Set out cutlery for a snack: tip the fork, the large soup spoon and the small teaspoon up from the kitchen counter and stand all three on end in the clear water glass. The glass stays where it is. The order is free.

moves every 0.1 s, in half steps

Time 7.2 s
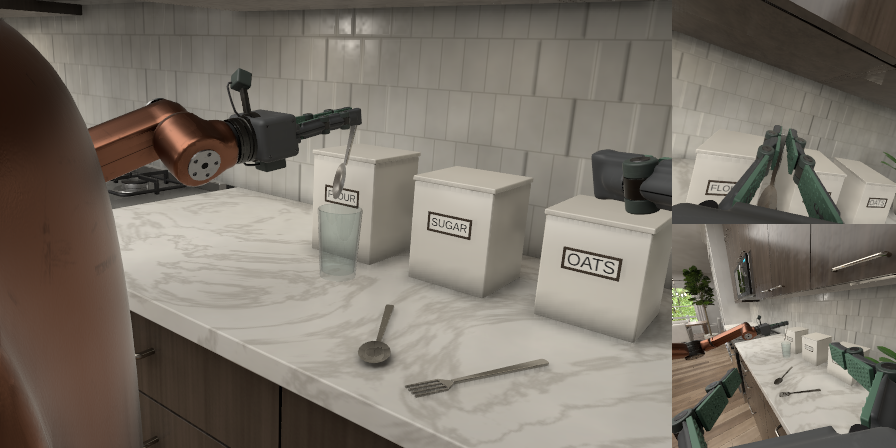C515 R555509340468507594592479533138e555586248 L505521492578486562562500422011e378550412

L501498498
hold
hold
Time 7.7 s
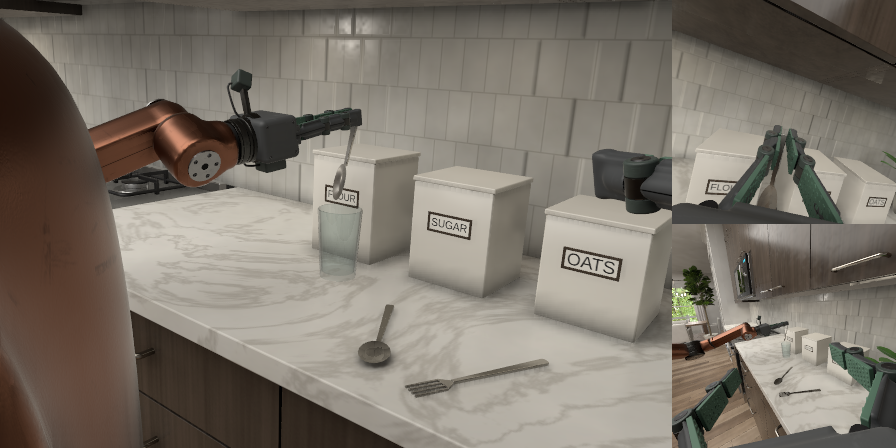C515 R555509339468507594592479533138e555586248 L505523492578487561562500422011e378550412

L498564495
L498576495e503554475
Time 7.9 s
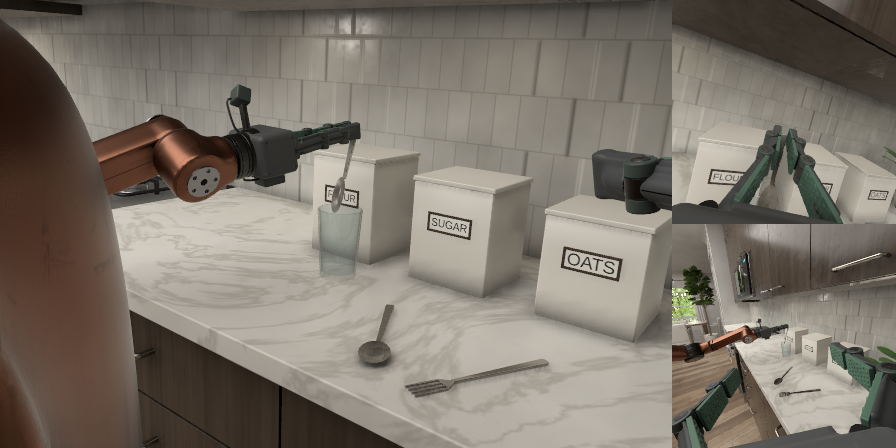C515 R555509339468507594592479533138e555586248 L505528491578487561562500422011e378554411

L496584494e502554473
L496584494e500550472
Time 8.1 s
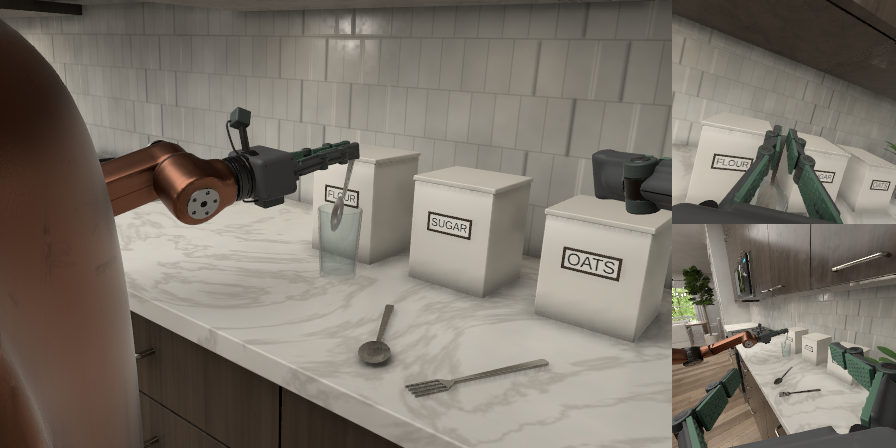C515 R555509340468507594592479533138e555586248 L505536491578487561562500422011e378559409

L495574496e501538477
L497566497e501532481
